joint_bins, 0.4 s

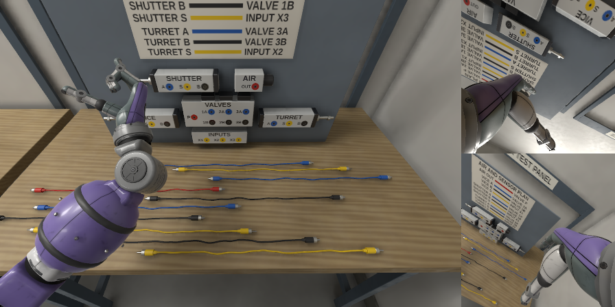R joints 24 138 45 77 126 -94 21, 388 -290 651, 0 0 -100, 100 0 0, 72, tips 15 -12 123, 15 106 124, 6 43 75, -10 40 66. L joints 48 31 -35 115 -70 -62 -28, 560 261 349, 35 77 53, -89 46 -9, 72, tips 15 12 123, 15 -106 124, 6 -43 75, -10 -40 66. Torso joints 440. Base. Head 0 45. Camera 164 0 527, 71 0 -70, 0 -100 0

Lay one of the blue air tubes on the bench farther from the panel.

128 128 128 128 128 128 128 189 128 128 128 128 128 128 128 128 128 128 128 128 116 117 132 133 182 56 172 189 128 128 128 128 128 128 128 128 128 128 128 128 128 128 128 128 128 128
